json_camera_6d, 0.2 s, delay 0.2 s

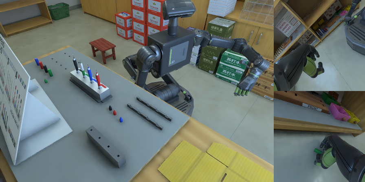R -100 456 1539, 6 85 52, -98 14 -11, 14, tips 18 27 106, 17 67 107, 6 43 74, -10 40 65, -21 39 59. L 656 22 1173, 2 75 66, 79 -42 45, 9, tips 17 -30 106, 18 -64 108, 6 -43 74, -10 -40 66, -22 -39 60. Base. Camera 1361, -3 -75 -66
{"right": {"position": [-0.100, 0.456, 1.539], "rotation": [0.167, 0.506, -0.846, -0.984, 0.142, -0.110], "gripper": 0.014, "thumb": [0.018, 0.027, 0.106], "index": [0.017, 0.067, 0.107], "middle": [0.006, 0.043, 0.074], "ring": [-0.010, 0.040, 0.065], "little": [-0.021, 0.039, 0.059]}, "left": {"position": [0.656, 0.022, 1.173], "rotation": [-0.611, -0.513, 0.603, 0.791, -0.419, 0.446], "gripper": 0.009, "thumb": [0.017, -0.030, 0.106], "index": [0.018, -0.064, 0.108], "middle": [0.006, -0.043, 0.074], "ring": [-0.010, -0.040, 0.066], "little": [-0.022, -0.039, 0.060]}, "base": [0.000, 0.000, 0.000]}

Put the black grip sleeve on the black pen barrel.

{"right": {"position": [-0.100, 0.461, 1.543], "rotation": [0.167, 0.507, -0.845, -0.984, 0.141, -0.110], "gripper": 0.014, "thumb": [0.018, 0.027, 0.106], "index": [0.017, 0.068, 0.107], "middle": [0.006, 0.043, 0.074], "ring": [-0.010, 0.040, 0.066], "little": [-0.021, 0.039, 0.059]}, "left": {"position": [0.656, 0.022, 1.173], "rotation": [-0.612, -0.513, 0.603, 0.791, -0.419, 0.446], "gripper": 0.009, "thumb": [0.018, -0.030, 0.106], "index": [0.018, -0.064, 0.108], "middle": [0.006, -0.044, 0.074], "ring": [-0.010, -0.040, 0.066], "little": [-0.021, -0.040, 0.059]}, "base": [0.000, 0.000, 0.000]}
